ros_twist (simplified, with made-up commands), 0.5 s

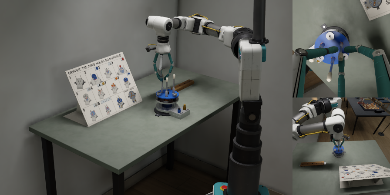R 454 -212 178, 1 0 -100, -11 -99 0, 17, tips 0 -15 199, 12 7 199, -13 8 199. Base. Camera 292 2029 1043, 10 -91 -40, -99 -11 1

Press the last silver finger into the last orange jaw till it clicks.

twist: {linear: {x: 0.133, y: 0.062, z: 0.157}, angular: {x: 0.00, y: 0.01, z: 0.02}}
gripper: {position: 0.028}
thumb: {thumb_x: 0.000, thumb_y: -0.002, thumb_z: 0.000}
index: {index_x: 0.000, index_y: 0.000, index_z: 0.000}
middle: {middle_x: -0.002, middle_y: 0.000, middle_z: -0.001}
cmd_vel: {linear: {x: 0.000, y: 0.000}, angular: {z: 0.000}}
